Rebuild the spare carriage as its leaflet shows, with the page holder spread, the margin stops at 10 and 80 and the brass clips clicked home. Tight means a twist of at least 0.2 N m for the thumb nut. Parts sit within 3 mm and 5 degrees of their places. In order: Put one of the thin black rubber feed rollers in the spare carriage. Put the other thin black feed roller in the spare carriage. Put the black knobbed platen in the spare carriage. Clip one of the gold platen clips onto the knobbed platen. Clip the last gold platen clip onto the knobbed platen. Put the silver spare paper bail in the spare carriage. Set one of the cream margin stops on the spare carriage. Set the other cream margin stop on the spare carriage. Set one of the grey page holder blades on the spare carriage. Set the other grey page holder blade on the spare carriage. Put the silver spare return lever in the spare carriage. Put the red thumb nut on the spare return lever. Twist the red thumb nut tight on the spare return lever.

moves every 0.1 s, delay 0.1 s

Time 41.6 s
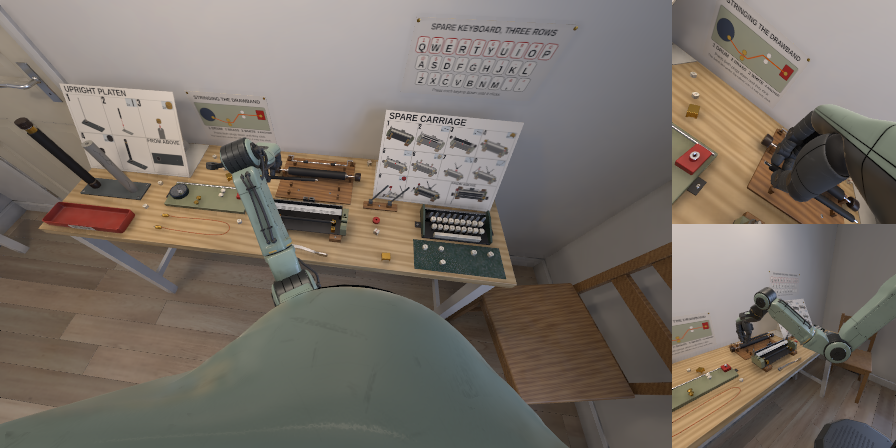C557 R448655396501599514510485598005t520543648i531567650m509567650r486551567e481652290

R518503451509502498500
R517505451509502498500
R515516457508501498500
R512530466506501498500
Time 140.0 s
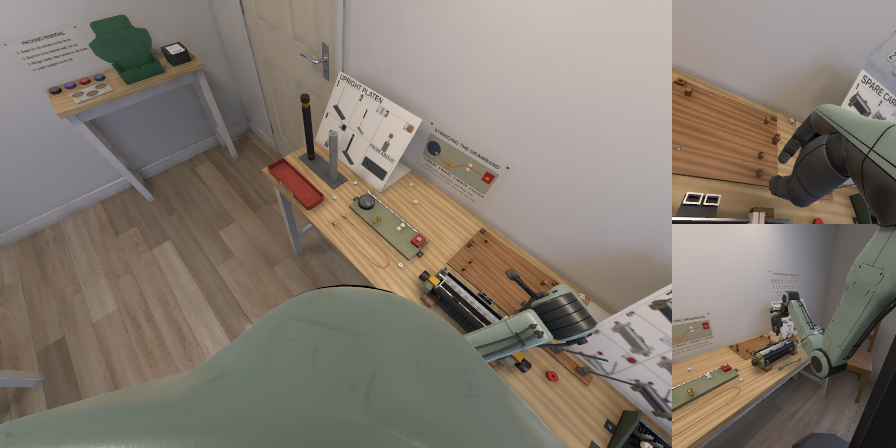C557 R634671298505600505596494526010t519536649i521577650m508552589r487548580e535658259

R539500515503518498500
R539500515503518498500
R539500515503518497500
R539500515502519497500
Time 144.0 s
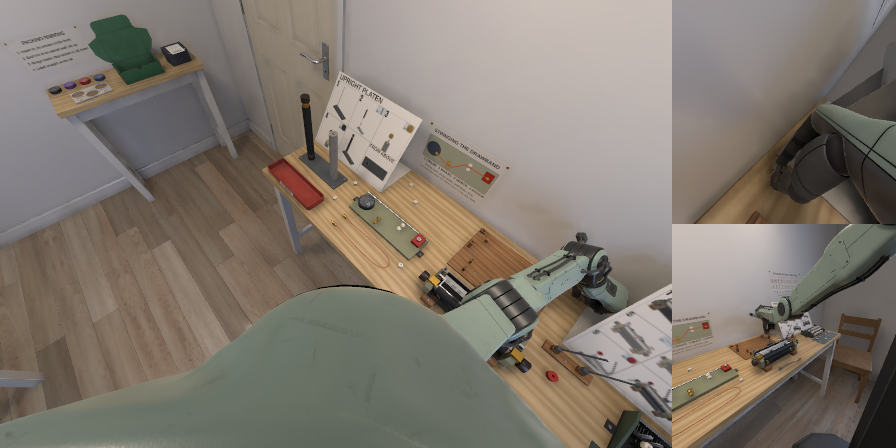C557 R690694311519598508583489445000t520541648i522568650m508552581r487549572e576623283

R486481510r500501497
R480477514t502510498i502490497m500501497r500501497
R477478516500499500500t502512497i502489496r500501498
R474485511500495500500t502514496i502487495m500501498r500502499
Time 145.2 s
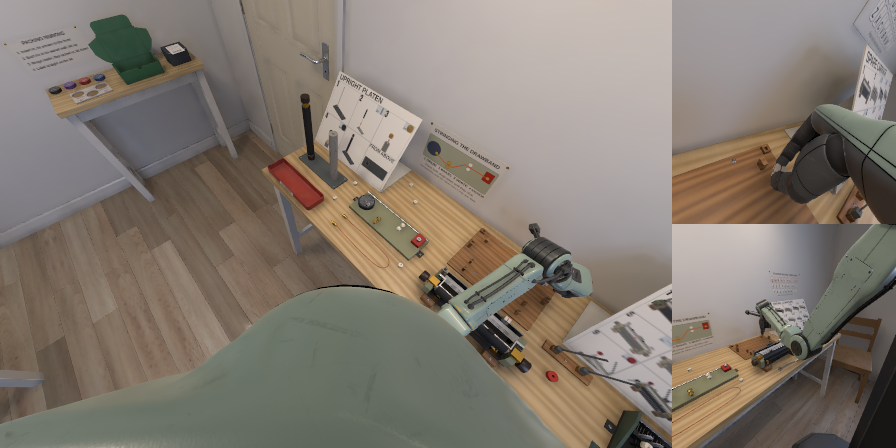C557 R652680318515598514597488481001t520541648i522568650m508554576r487552567e540655269

R455495500501482501500
R455495500500482501500
R455495500500482501500
R456494500500482501500
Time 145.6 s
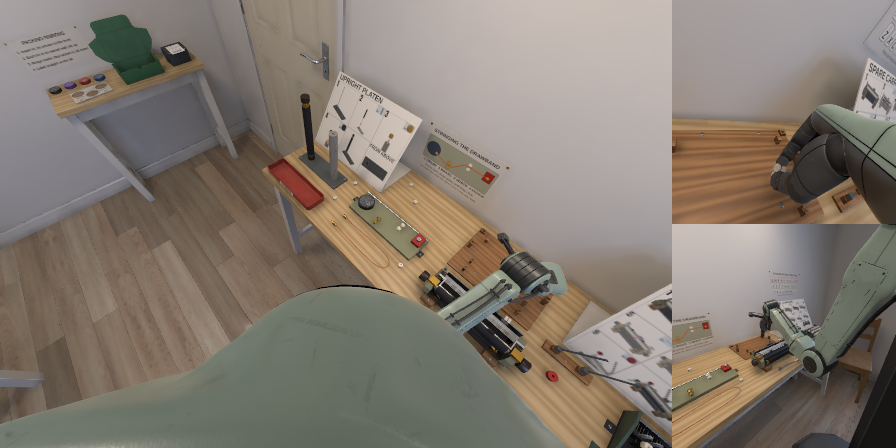C557 R632678318510598518599488508001t519541648i522568650m508554576r487552567e526661261

R456495500500482501500
R455495500501482501500
R456494500501482501500
R456494500500482501500
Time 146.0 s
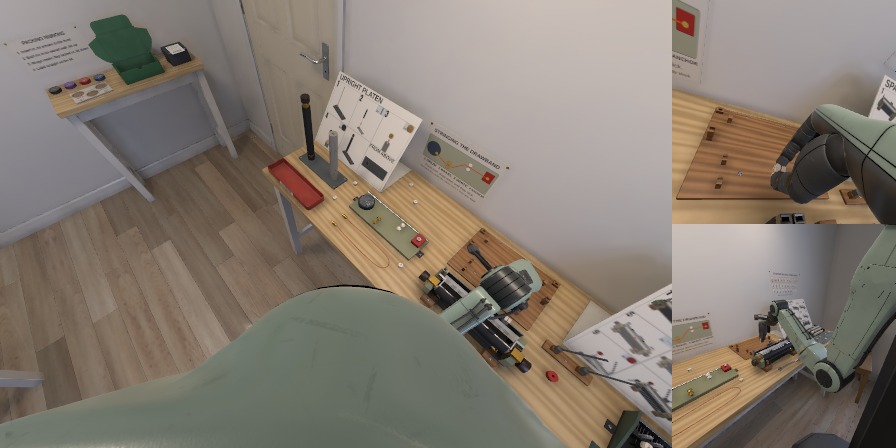C557 R612675318505598520593488534001t519541648i522568650m508554576r487552567e514663254

R459495501500483501500
R463496501500485502500
R475497500500490501500
R490499500
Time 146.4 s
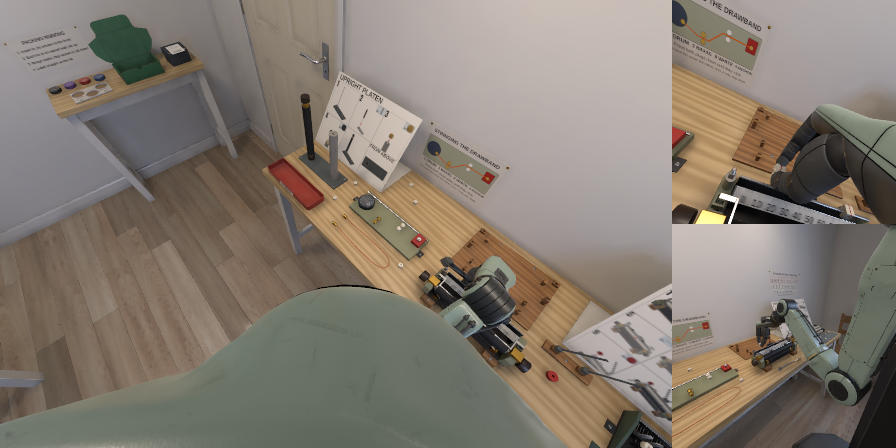C557 R596673319501598520584488553001t519541648i522568650m508554576r487552567e508664250

Rt503518494i503483494
Rt503512496i502489496
R501500500500500501500t502508498i501493498
R500504500
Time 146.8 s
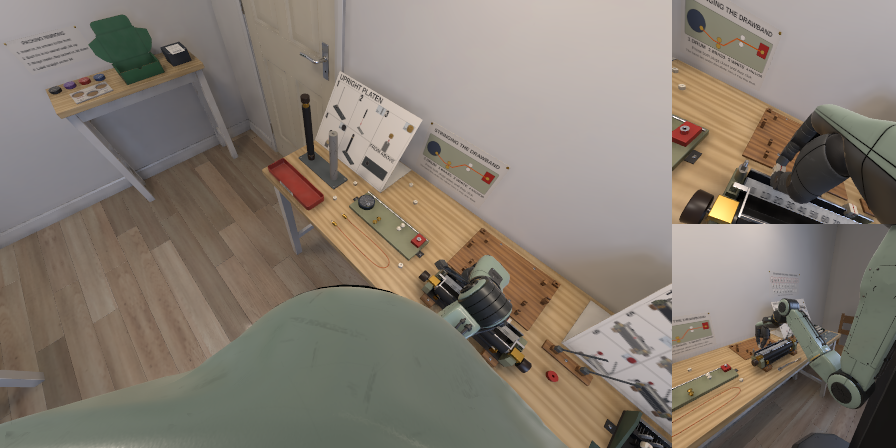C557 R593673319500598520582489556001t520541648i522568650m508554576r487552567e507664249

R499509501500501501500
R500511501
R500511500500501500500
R500508500
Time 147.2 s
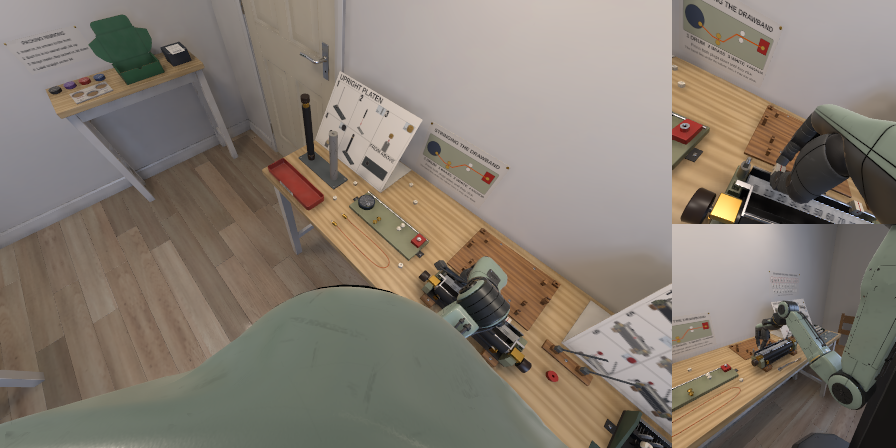C557 R593676319499598520583490555002t520541648i521569650m508554576r487552567e506664249

Rt501510497i501490497
Ri501492497
Rt502512497i502490497
hold
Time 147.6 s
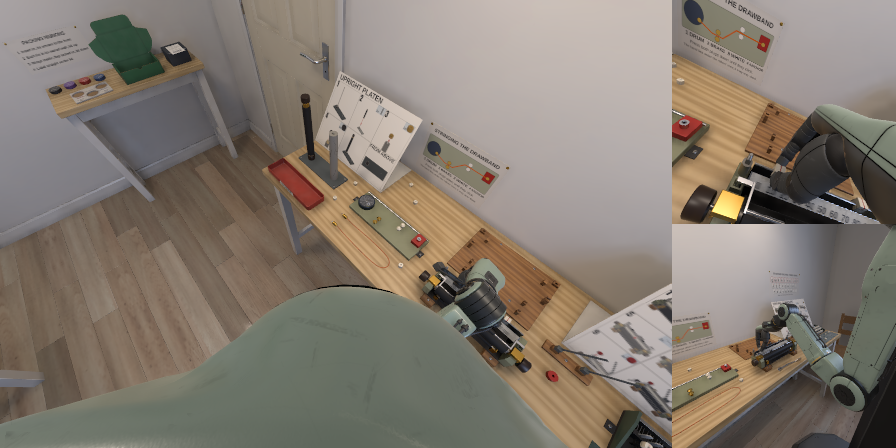C557 R593678319499598520583490555002t520540649i522568650m508554576r487552567e505664248

Rt501506499i501496499
Rt500499500i499500500
Ri499501500
R500501500t500499500
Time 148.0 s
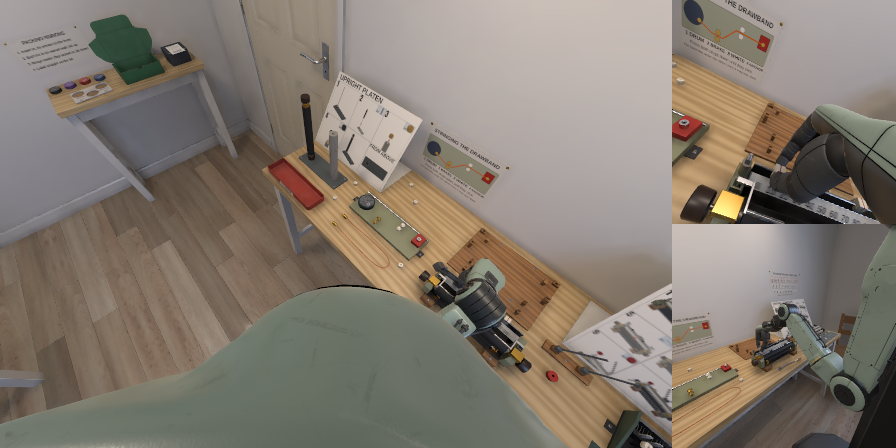C557 R593678319499598520583490555004t520538649i521569651m508554576r487552567e505664248

Ri500501500
Rt500499500i500502500
Rt500496499i499505499
Rt500495499
Rt500497500i499504500m500500502r500499502
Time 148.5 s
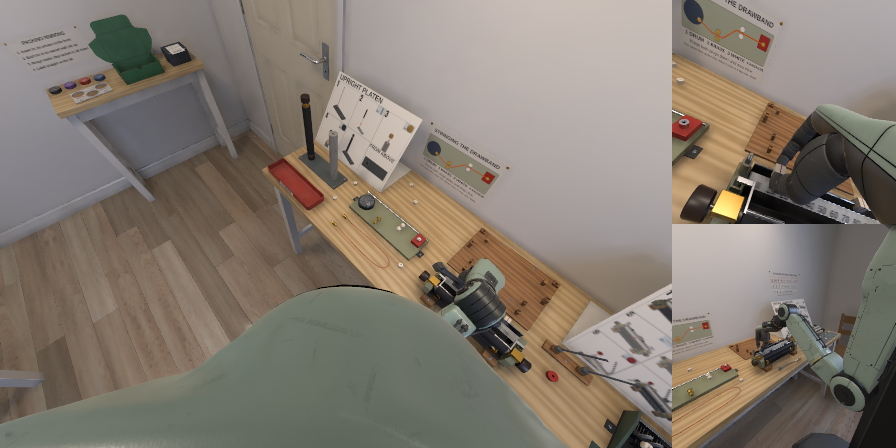C557 R593678319499598520583490555008t520536648i521572650m508554576r487552567e505664248

Rt500501500i500503500m500499506r500497507
Rm500499505r500497508
Ri500501500m500499508r500497508
Rm500500505r500499506
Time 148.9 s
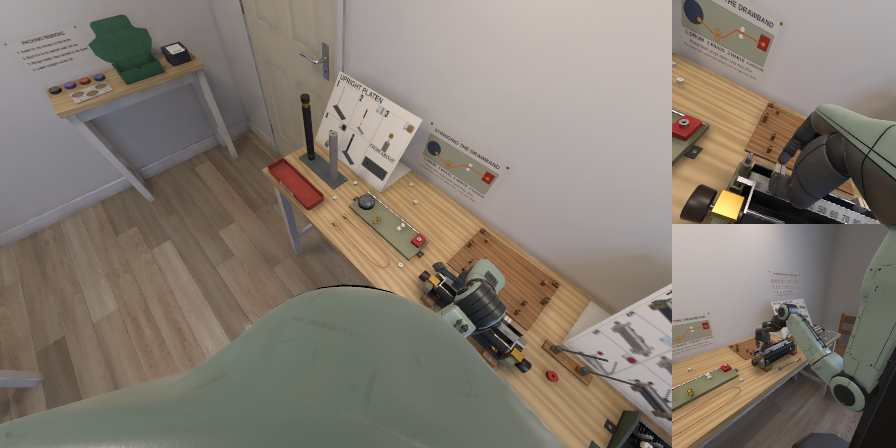C557 R593678319499598520583490555010t520536648i521576650m508553581r487549574e505664248

Rm500501505
Rt500499500i500501500m500500503r500500503
R503493496499497499500m500500503
R508484491498494498500m500500503
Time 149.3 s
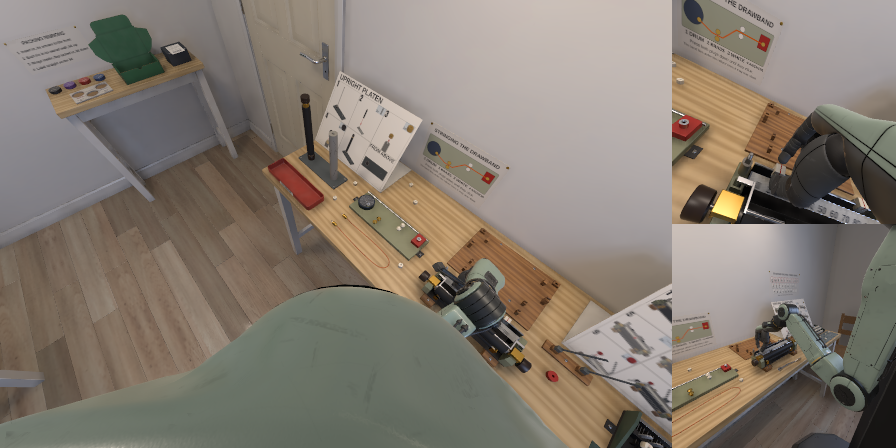C557 R593678319499598520583490555010t520536648i521577650m508553587r487548580e506664248

R516483484496487497500
R524488478493479495500t500501500i500499500
R529493475493476493500
R530496474494475492500
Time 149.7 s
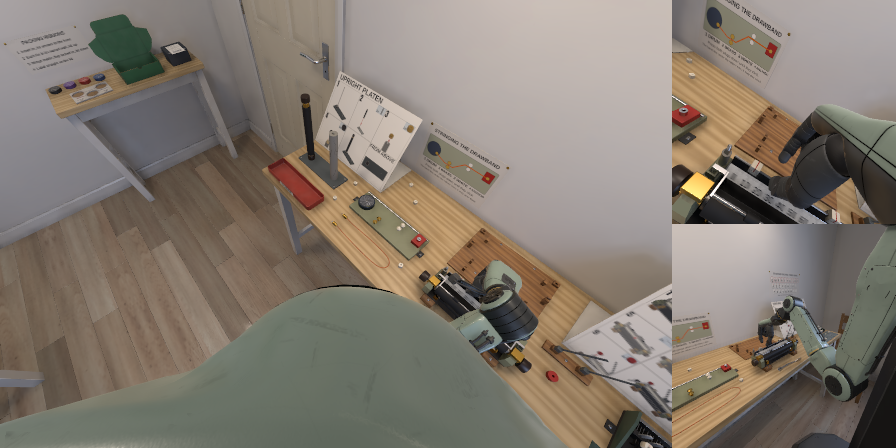C557 R602672310502599512566489574011t520535648i521577650m508553589r487548580e517663252

R529498474494475491500
R529499474495475491500
R529500473495475491500
R529500473496476490500
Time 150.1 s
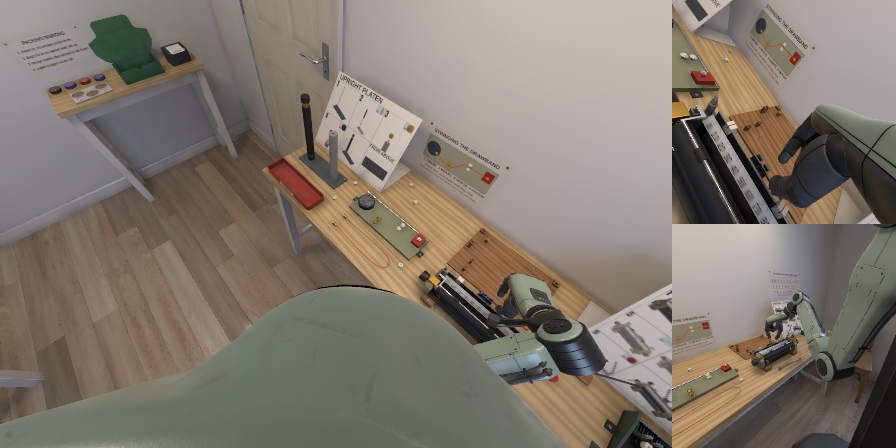C557 R615671298512599507531489595010t520536648i521577650m508553589r487548580e533660251

R528500473498476490500
R528501472499475490500
R528502473499475490500
R527505473500475490500
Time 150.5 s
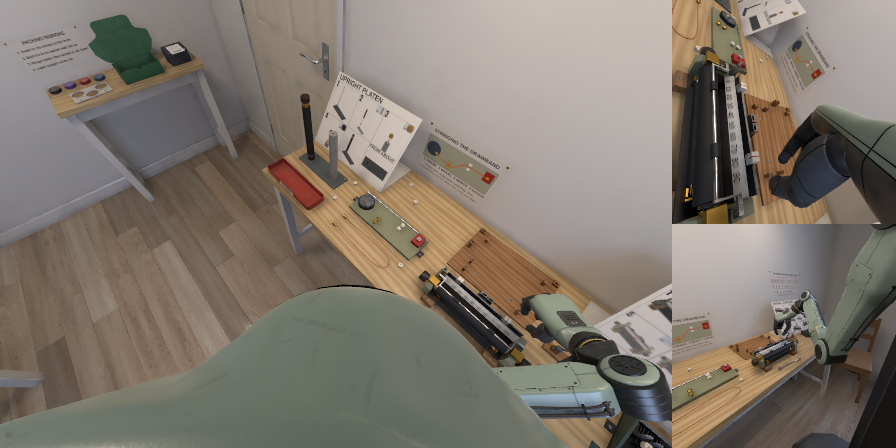C557 R628671286524596512491490599010t520536648i521577650m508553589r487548580e547654247

R527511474501477490500
R526517474502478491500
R525520475502480492500
R523522478502482493500
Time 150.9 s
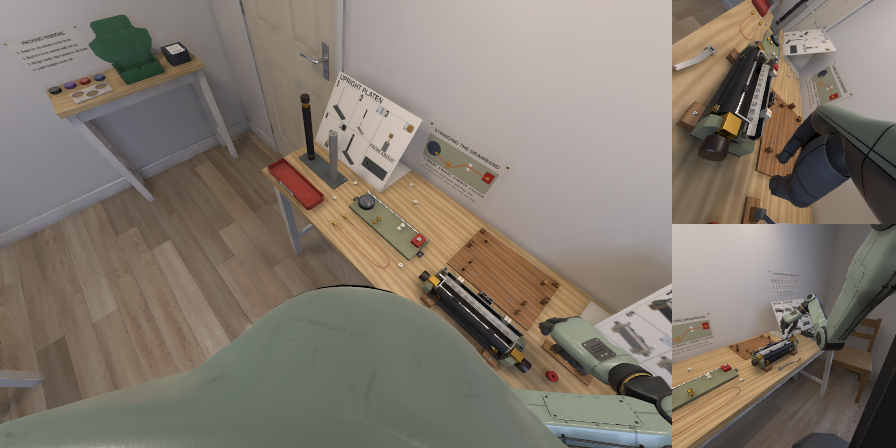C557 R639676276531592523459491591010t520536648i521577650m508553589r487548580e557649243

R518520483502485494500
R509510491501492496500
R502502497
hold
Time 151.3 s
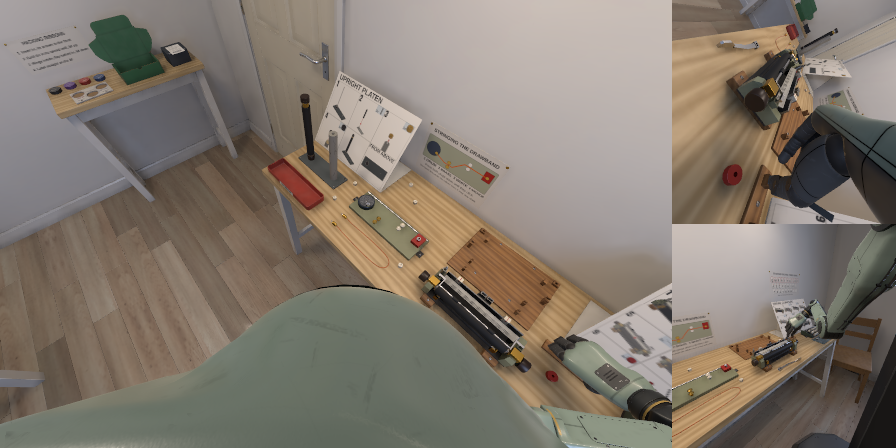C557 R646684269532589534439492579010t520536648i521576650m508553589r487548580e566642239

hold
R506508508499500501500
R512515514
R512515513
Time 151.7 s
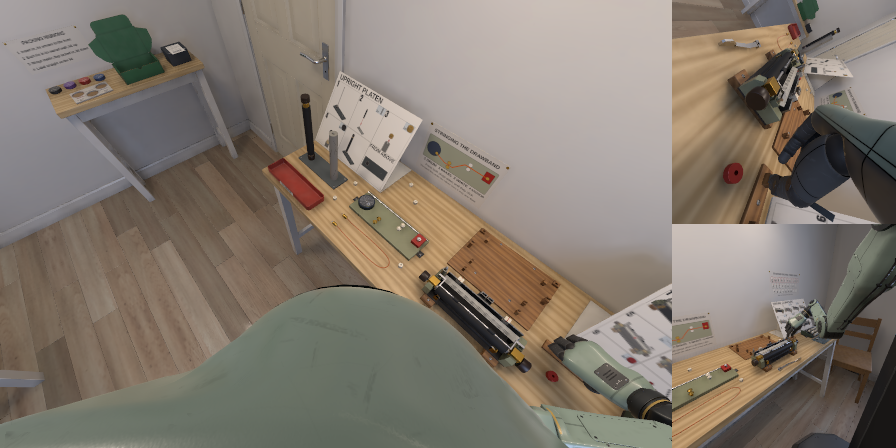C557 R649686272532589533439492579010t520536648i521576650m508553589r487548580e569640241

R509511508
R505505504
hold
hold
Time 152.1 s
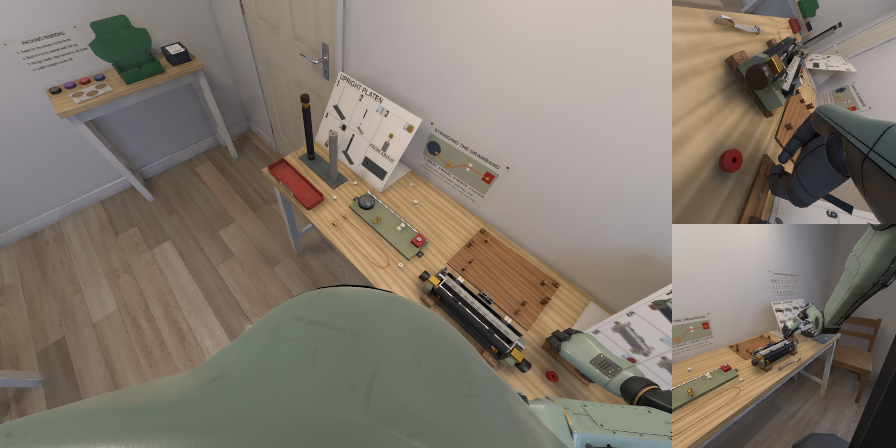C557 R652690275531589533439492579010t520536648i521576650m508553589r487548580e571638241

Ri500499500
Rt500504500i500496500
hold
Ri500495500
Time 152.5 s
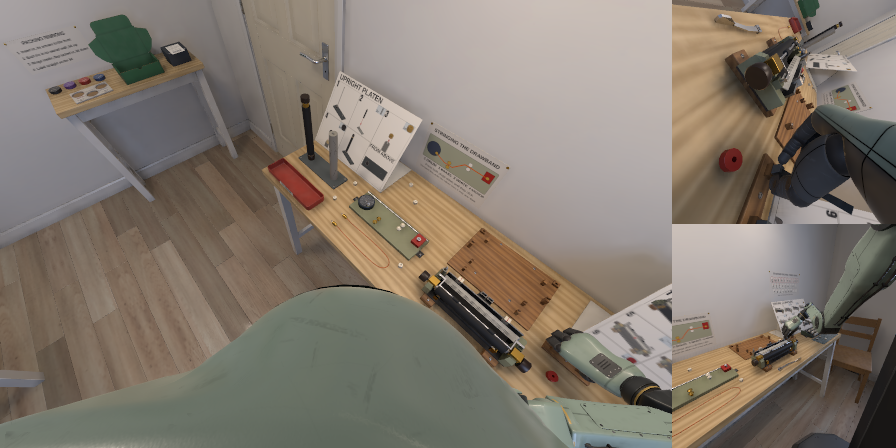C557 R652690275532589532440493579006t520538648i521574650m508553589r487548580e571638241

Rt500503500i501495500
Rt500503500i501495500
Rt500499500i501495500
Rt500505499i500494498r500500499
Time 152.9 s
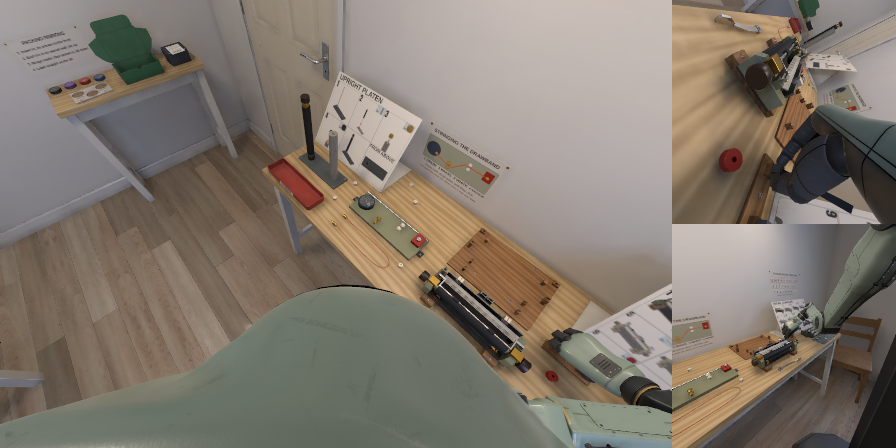C557 R652690274532589533440493579003t520540649i522570651m508553589r487548580e571638241

Rt501513496i502488495m500500496r500500496
Rt502520494i503483493
Rr500500496
Rt502519494m500500496r500500496
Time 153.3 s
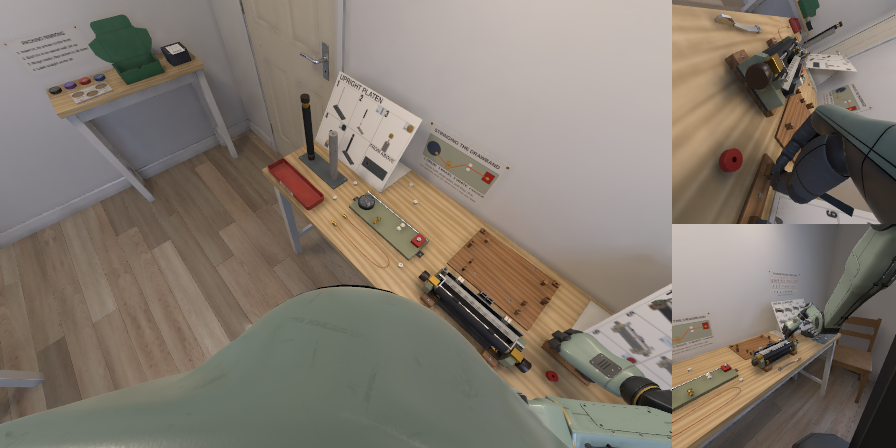C557 R652690275532589532440493579000t520541648i522568650m508553585r487548576e571638241

Rm500500496
Ri502483493r500500497
Rm500500496r500501497
R500499500
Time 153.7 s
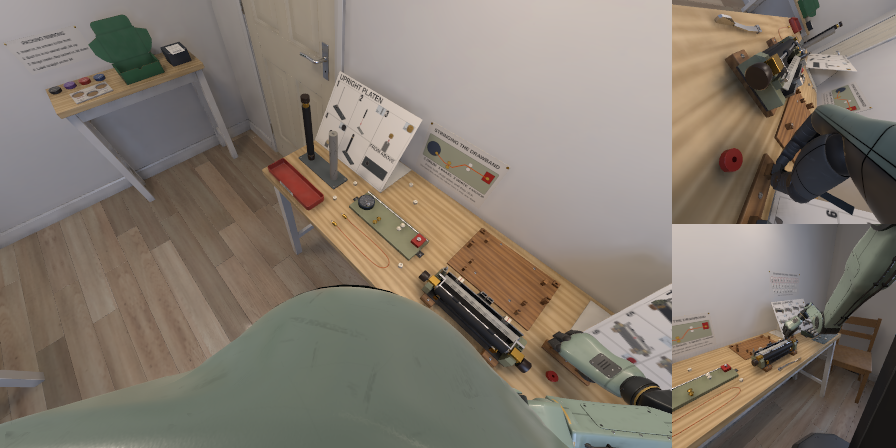C557 R652690275532589532440493579000t519541648i522568650m508553581r487548572e571638241

R500494500m500500496r500501497
R499488500
R499486500t503518494i503483494m500501497r500501498
R500488500
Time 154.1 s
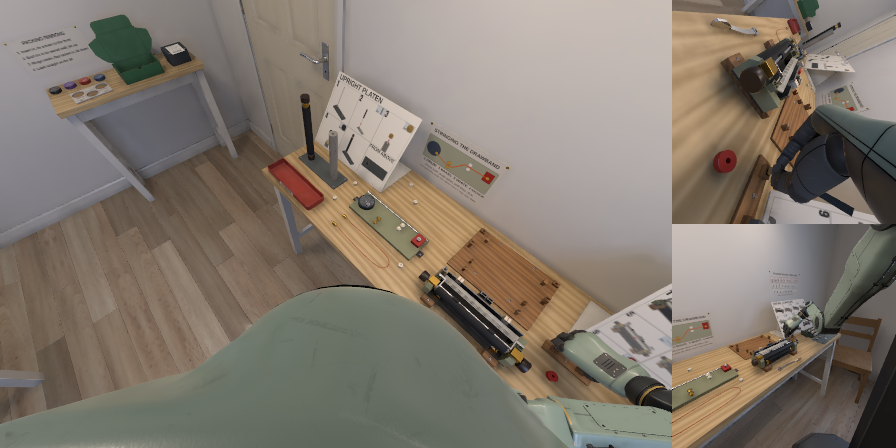C557 R652686274532589532440493579000t519541648i522568650m508553577r487550569e570638241

R500493500
Rr500502499
hold
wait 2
R500497500
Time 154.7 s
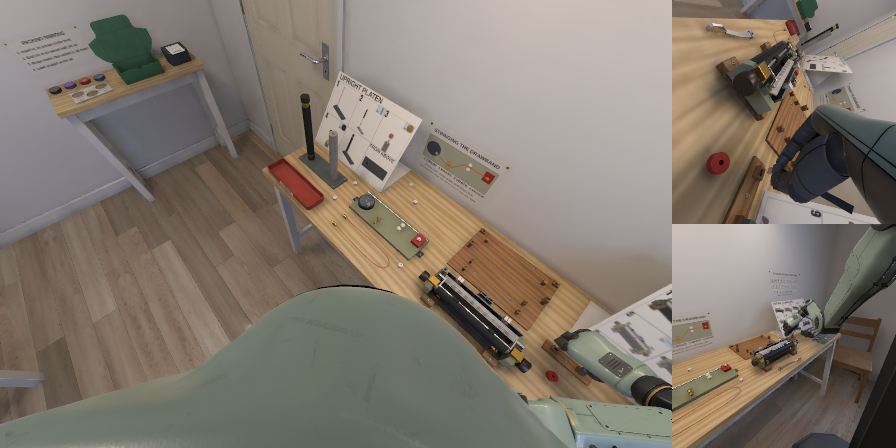C557 R652684274532589533440493579001t520542648i522569650m508554576r487552568e571638241

R500492500e500492500
R500486500e500485500
R500482500e500481500
R499478500e500481500
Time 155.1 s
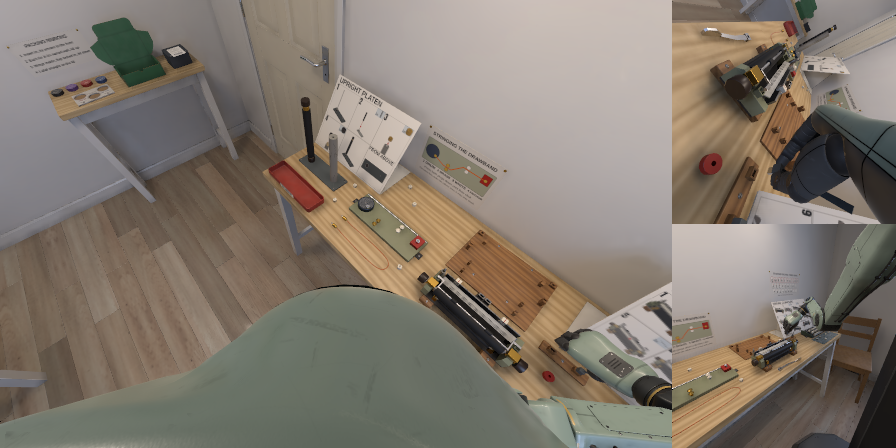C557 R652684274532589533440493579001t520542648i522569650m508554576r487552568e571639241

R500475500e500480500
R500478500e500480500
R500479500e500480500
R500481500e500481500
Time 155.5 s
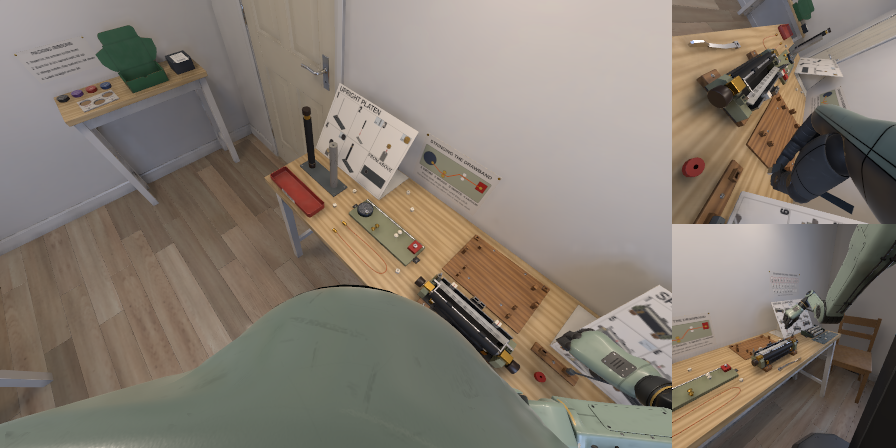C557 R652682274532589532440493579001t520542648i522569650m508554576r487552568e571638241

R500482500e500482500
R499483500e499482500
R499481500e499481500
R500479500e500480500
